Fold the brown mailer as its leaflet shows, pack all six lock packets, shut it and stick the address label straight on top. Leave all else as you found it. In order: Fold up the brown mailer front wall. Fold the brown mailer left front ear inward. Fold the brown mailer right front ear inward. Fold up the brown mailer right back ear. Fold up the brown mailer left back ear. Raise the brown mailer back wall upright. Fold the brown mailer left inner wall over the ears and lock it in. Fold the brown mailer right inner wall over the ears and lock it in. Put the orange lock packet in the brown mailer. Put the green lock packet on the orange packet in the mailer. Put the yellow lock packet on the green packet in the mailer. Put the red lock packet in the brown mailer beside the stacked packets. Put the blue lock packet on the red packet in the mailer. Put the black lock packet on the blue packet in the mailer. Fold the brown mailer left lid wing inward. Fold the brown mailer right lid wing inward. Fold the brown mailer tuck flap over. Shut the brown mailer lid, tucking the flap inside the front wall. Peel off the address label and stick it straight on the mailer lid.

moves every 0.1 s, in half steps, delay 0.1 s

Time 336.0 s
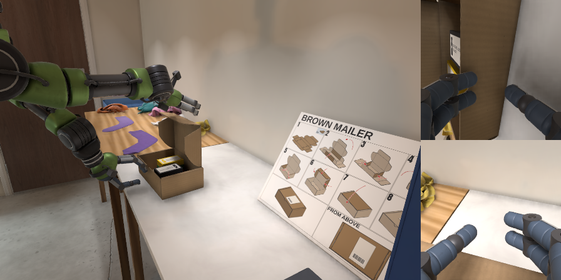C519 R483550473555550567578500437029t500476646i512522647m488522647e409509361 L441600446573550547459587473029t500524645i512477647m488477647e341509450

hold
hold
hold
hold
R497498497 L499500499
R496496496
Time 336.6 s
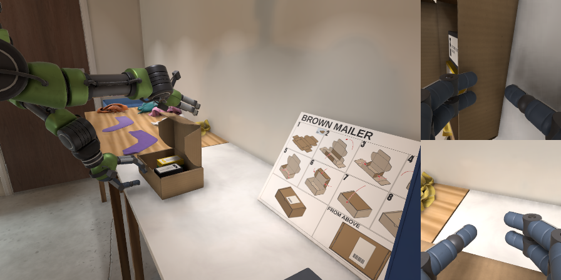C519 R483550473555550567578500437029t500476646i512522647m488522647e409509361 L441600445573550547458587473029t500524645i512477647m488477647e342509450

hold
hold
hold
hold
R506518503 L513508501
R511534505 L524514504
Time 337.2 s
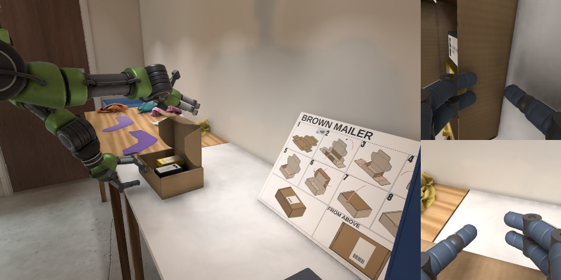C519 R483549472555550567578500437029t500476646i512522647m488522647e409509360 L441600445573550547458587473029t500524645i512477647m488477647e342509450

R509540503 L524514504
R498534496
R480522486
R464512477
R451510470
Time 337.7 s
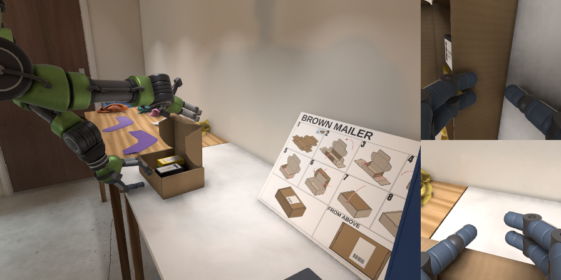C519 R484556472555550567578500437029t500476646i512522647m488522647e410508361 L445602446573550547458587473029t500524645i512477646m488478646e345509449

R442512465499500501500 L496496502
R437520459497500503500 L478482506
R432530455494500506500 L455464512
R432542452490500507500 L430436516
R436550451486500512500 L417416515
